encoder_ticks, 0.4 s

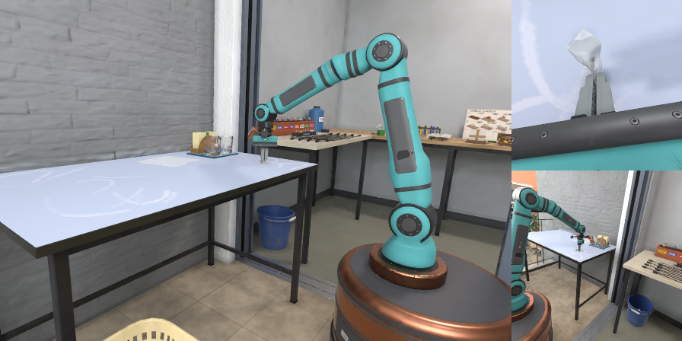R joints 6 11 108 0 61 45, 716 -65 762, 0 0 -100, 77 64 0, 2. Base. Camera 30 1199 1015, 49 -85 -20, -86 -51 4
2112,2170,3281,2046,2740,2555,2,0,0,2048

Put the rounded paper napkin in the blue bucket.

2114,2162,3271,2043,2762,2554,0,0,0,2048
